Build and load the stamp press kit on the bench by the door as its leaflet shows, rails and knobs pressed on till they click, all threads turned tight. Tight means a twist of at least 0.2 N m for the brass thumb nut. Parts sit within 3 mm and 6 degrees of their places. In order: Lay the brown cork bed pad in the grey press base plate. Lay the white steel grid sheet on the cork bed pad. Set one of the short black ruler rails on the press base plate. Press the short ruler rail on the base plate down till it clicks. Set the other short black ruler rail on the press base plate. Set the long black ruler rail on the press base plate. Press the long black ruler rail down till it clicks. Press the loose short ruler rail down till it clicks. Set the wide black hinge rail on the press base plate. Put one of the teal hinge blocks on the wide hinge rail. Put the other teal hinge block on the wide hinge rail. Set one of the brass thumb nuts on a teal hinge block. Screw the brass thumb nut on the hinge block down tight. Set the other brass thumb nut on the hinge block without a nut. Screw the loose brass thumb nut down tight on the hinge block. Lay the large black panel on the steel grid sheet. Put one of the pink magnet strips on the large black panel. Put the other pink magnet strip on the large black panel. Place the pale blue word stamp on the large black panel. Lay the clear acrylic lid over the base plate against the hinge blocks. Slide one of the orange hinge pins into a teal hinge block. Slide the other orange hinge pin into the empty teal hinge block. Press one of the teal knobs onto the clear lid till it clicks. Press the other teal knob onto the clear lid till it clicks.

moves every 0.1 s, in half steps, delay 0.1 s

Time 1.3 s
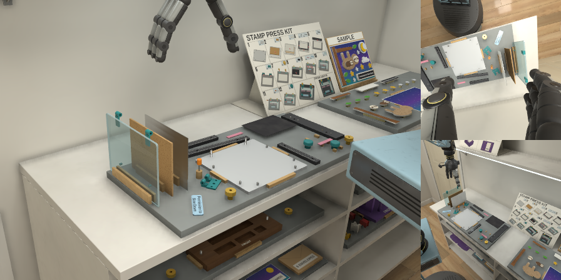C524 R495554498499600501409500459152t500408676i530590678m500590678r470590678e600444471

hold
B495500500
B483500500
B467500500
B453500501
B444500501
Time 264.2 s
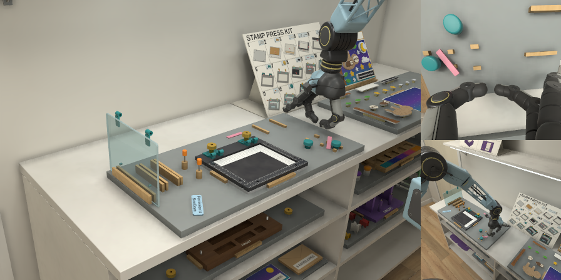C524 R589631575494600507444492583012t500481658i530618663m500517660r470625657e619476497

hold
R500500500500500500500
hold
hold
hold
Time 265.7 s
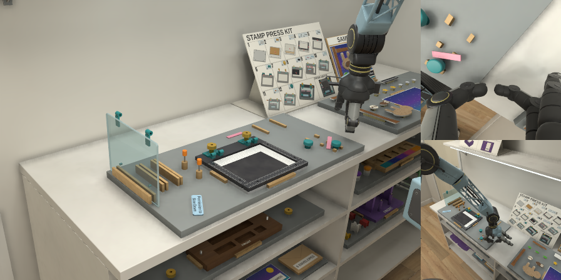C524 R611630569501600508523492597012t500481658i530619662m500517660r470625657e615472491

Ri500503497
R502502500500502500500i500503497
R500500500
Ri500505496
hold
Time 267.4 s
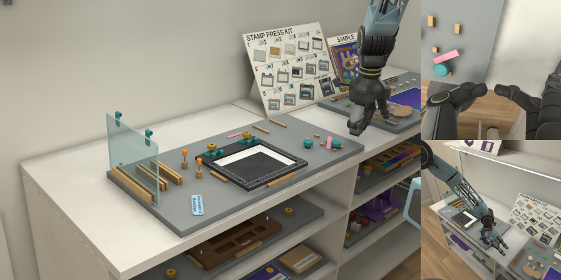C524 R617629559505600506566492574012t500481658i530619662m500517660r470625657e608469484

R519508463498550500500i500503497e472504485
R511510478498528500500i500503497
R505508491500512498500i500503497
hold
Ri500505496
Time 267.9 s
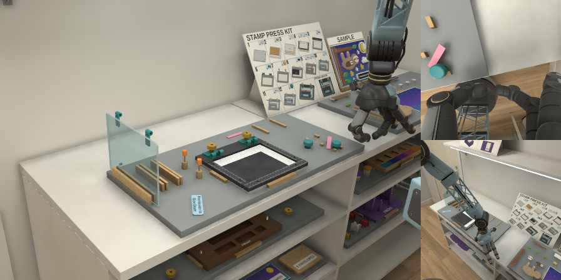C524 R622631550506600504590493544012t500481658i530617664m500517660r470625657e603469480

hold
hold
Ri500505496
Ri500504496
hold
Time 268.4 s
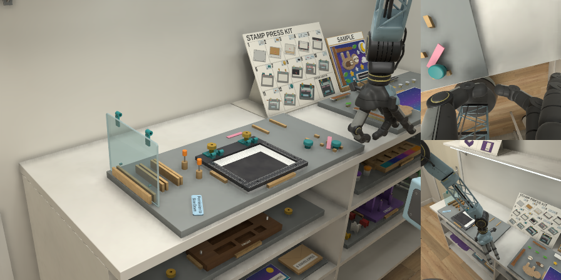C524 R622631550507600504590492543012t500481658i530621660m500517660r470625657e602470480

Ri500504496
R498498498i500503497
R494492499502504502500
R486484502504512501500
R464480505508526503500i500503497
R440480508512542502500
R422486508517552504500i500503497
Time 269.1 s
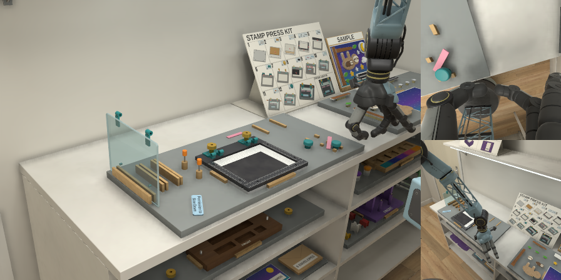C524 R619629550506600506593492535012t500481658i530620661m500517660r470625657e601468477

R416492509519556504500i500503497
R418498509518556502500i500503497
R423502510518554500500i500507494
R433506509516546500500
R456508506512530500500i500507494
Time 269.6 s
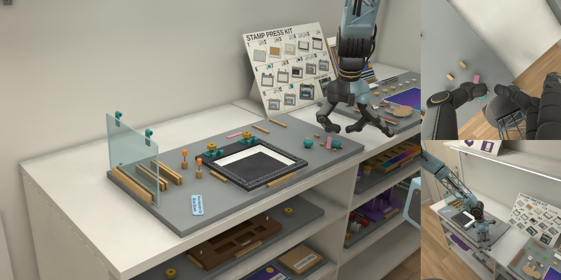C524 R599627553509598517599493488012t500481658i530618663m500517660r470625657e581474464

R480508503506516499500
hold
hold
R500500500
hold
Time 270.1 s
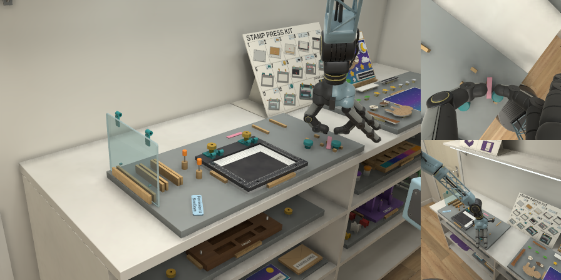C524 R593629553512597520596494473012t500481658i530625657m500517660r470625657e573479459

hold
hold
R500506502
R501514504
R501522504
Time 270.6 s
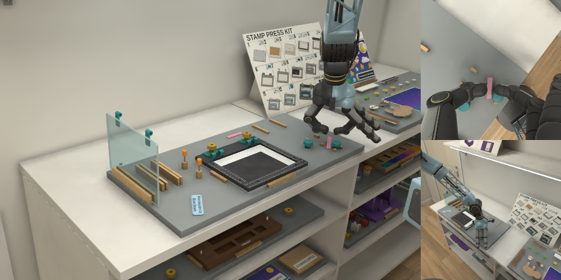C524 R593629553512597520596494473012t500481658i530625657m500517660r470625657e573479460

R500524502
R498520500
R498514500
R500506500
hold
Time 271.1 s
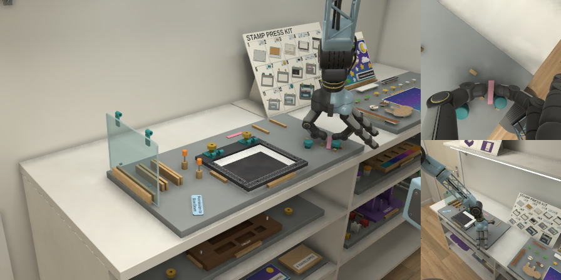C524 R593634554512597520596494473012t500481658i530625657m500517660r470625657e572482463

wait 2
Rt500503500m500497500
Rt500505500m500495500
hold
Rt500504500m500495500
Rt500501500m500499500
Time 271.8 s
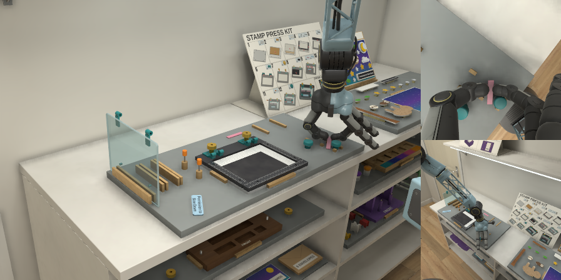C524 R593634554512597520596494473005t500485658i530625657m500513660r470625657e572482463

Rt500500499i500499501m500497498r500499501
Rt500501498i500495504m500496497r500495504
Rt500502498i500493506m500495497r500493506
Ri500493506m500496498r500493506
Ri500492506r500492506
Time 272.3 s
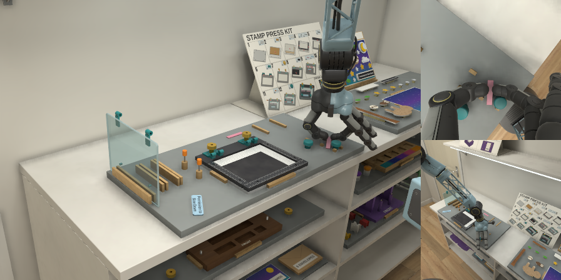C524 R593634554512597520596494473005t500484658i530620661m500512660r470620661e572482463

Rr500494504
Ri500497502r500497502
Ri500496503r500496503
Ri500495503r500494504
R500498500i500496503r500495503
R498492500
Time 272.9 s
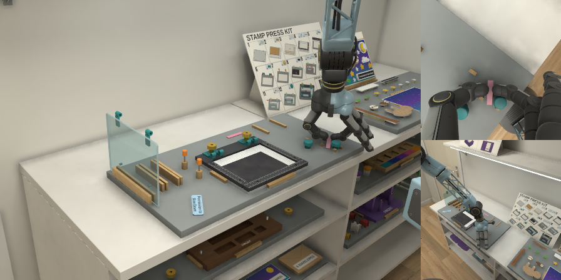C524 R593634554512597520596494473005t500484658i530611668m500512660r470611668e572482463

R496478501i500498501m500496499r500498501
R494464501500498500500i500499500r500498501
R487452496500488500500
R476448487498472500500i500498501m500496498r500498501
R460454475494450501500
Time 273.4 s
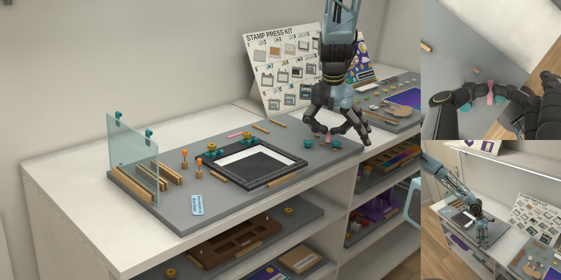C524 R591628554511597520597494476005t500484658i530608670m500512660r470606670e573478459

R445468467492430499500
R430484459492414499500
R421494454492404497500
R419498450492400497500
R419500452491400495500
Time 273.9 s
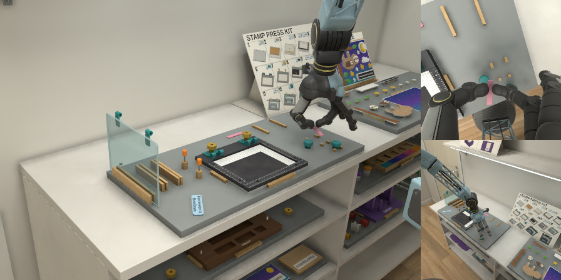C524 R577621545501598519593492537005t500484658i530606671m500512660r470605671e586466456

R417500452491400495500
R417500452493398493500
R417500452495398493500
R417500452495400493500
R417500452497400492500
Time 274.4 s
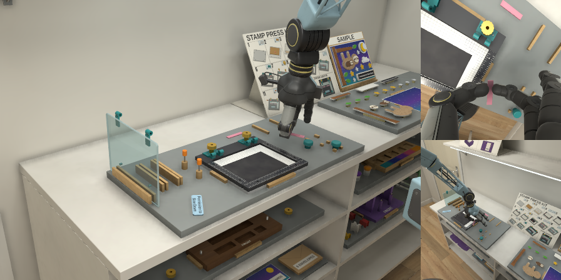C524 R556621533494599511530491595005t500484658i530606671m500512660r470605671e592463459

R417500452499400492500e491508505
R426508455501408494500e484512504
R434520460501420494500
R452532472501440496500
R467536480500460498500
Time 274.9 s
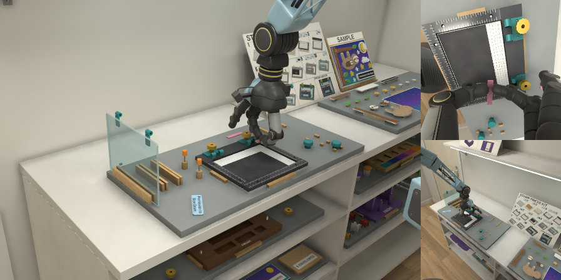C524 R536622521495600506450492586005t500484658i530606671m500512660r470605671e589466461

R485530490500480500500
R496524497
R500512500500500500500
hold
hold
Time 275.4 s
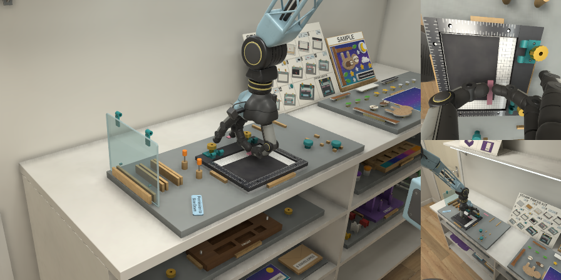C524 R532629519495600506435493575005t500484658i530606671m500512660r470605671e586470464

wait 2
R500504500
R500508500
R500512500
R500510500
R500506500
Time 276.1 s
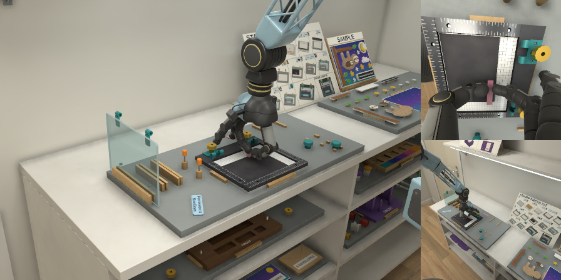C524 R532631519496600506435493575005t500484658i530606671m500512660r470605671e585471464

R500502500
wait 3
R502500500
R502504498
R500506498
R500510500
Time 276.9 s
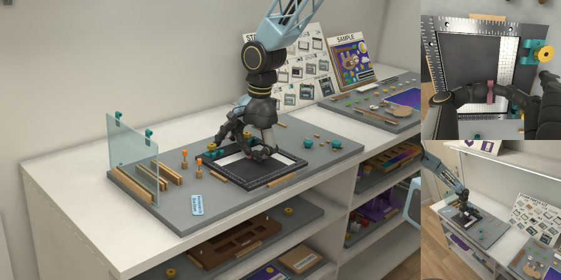C524 R532632519495600506435493575005t500484658i530606671m500512660r470605671e585471465

R500510502
hold
R500498500
hold
hold
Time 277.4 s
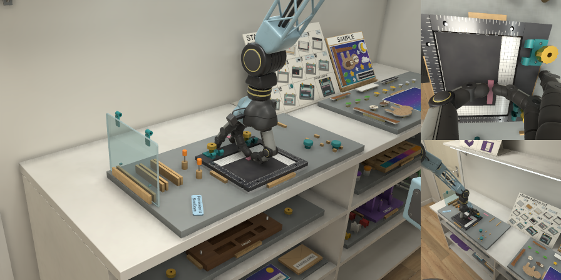C524 R532633519496600505435493576005t500484657i530606671m500512661r470605671e584472465

hold
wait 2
Rt500501500m500497498
Rt500501500m500499500
Rt500499500m500501500
hold
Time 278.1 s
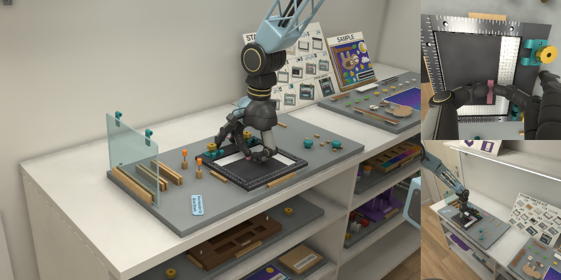C524 R532633519495600506435493575005t500484658i530606671m500512661r470605671e584472465

Rt500498500m500502500
Rt500497500i500508495m500504500r500508495
Rt500498500i500513491m500503500r500513491
Ri500515489r500514490
R500494500i500511492r500511492
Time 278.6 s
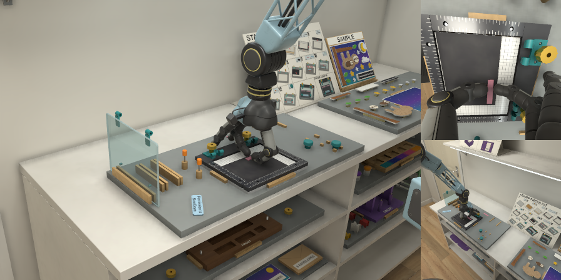C524 R532633519495600506435493575010t500482658i530614665m500516661r470614666e584472465

R500486500
R502482500i500503497r500504497
R502488500i500502498r500502498
Rr500502498
hold
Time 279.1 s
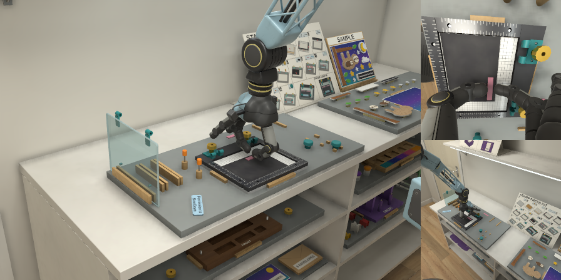C524 R532630519495600506435493575011t500482658i530622659m500516661r470623659e585470464

Ri500501499
R500498500
R500488500
R499476504
R497462521
R491458541498500498500
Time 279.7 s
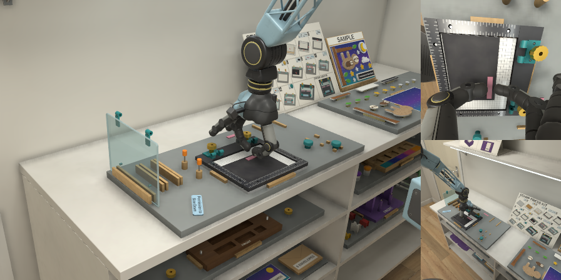C524 R532628519496600506435493575011t500482658i530624657m500516661r470624657e586469463

R483462573
R476474598496500497500
R473486618496500497500
R470498627496500497500
R473514618498500498500
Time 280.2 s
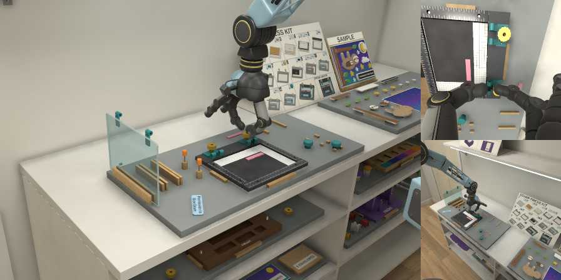C524 R528620538498600503435496576011t500482658i530624657m500516661r470624657e587474472

R477528604498500498500
R483540573
R488546548500500500500
R495542521
R499530508
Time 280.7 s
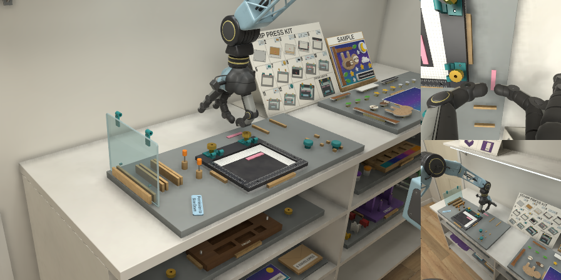C524 R523627560500600500435500576011t500482658i530624657m500516661r470624657e582491487

R500514500
R500504498
hold
hold
hold
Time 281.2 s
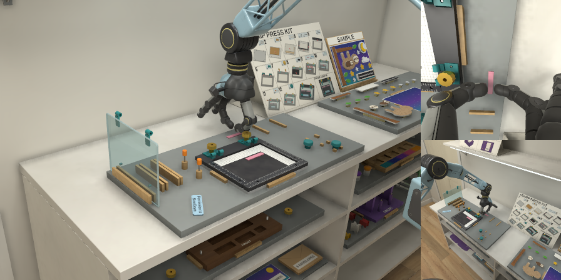C524 R522631561500600501435499576011t500482658i530624657m500516661r470624657e581494488

R502508500
R502516500
R502522502
R500520502500498500500
hold
hold
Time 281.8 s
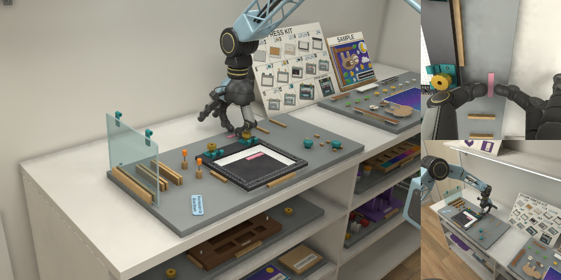C524 R523635562500600500434499575011t500482658i530624657m500516661r470624657e580496489

R500498500
hold
hold
R500502500
R500506500
R500508500
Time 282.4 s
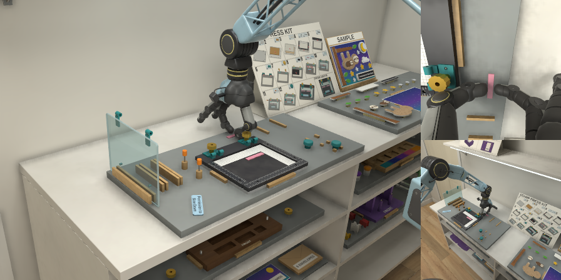C524 R522635562500600501434499575011t500482658i530624657m500516661r470624657e580496489

R500510500
hold
R500500500m500501500
hold
hold
hold
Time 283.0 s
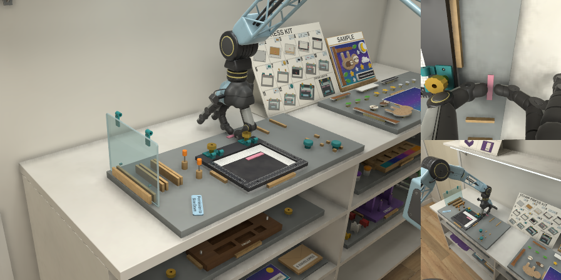C524 R522636562500600501434499575011t500482658i530624657m500516660r470624657e580497490

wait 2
R502500500
Rt500504500m500496500
Rt500505500m500495500
hold
Rt500504500m500495500
Rt500500499m500498499
Rt500501499i500495505m500496498r500495504
Rt500501498i500493506m500496497r500493506
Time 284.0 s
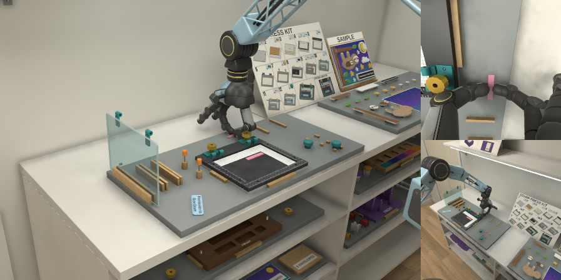C524 R522636562500600501434499575004t500485658i530624657m500513661r470624657e580497490

Rt500503499i500493506m500495498r500492506
Ri500493505r500492506
Ri500498502r500492506
Rr500493505
Ri500502498r500493505
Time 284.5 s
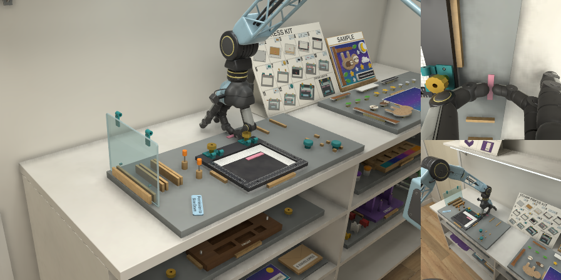C524 R522636562500600501434499575004t500485658i530612668m500513660r470614665e580497490

Rr500494504
hold
R500498500
R500488500
R502470498
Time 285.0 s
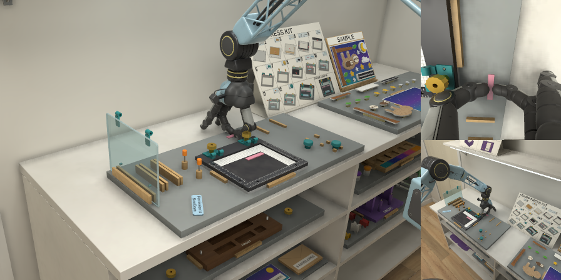C524 R522636562500600501434499575004t500485658i530608670m500513660r470606671e580497490

R501450494
R501436480
R499436460502500502500
R497448430504500503500
R496464406504500503500
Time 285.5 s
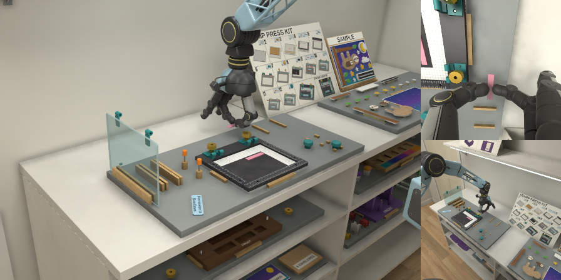C524 R522625558499600501434498575004t500485658i530608670m500512660r470606671e583488484

R495484384504500503500
R496494374505500505500
R495500368505500505500
R496502374507500505500
R495512386504500503500
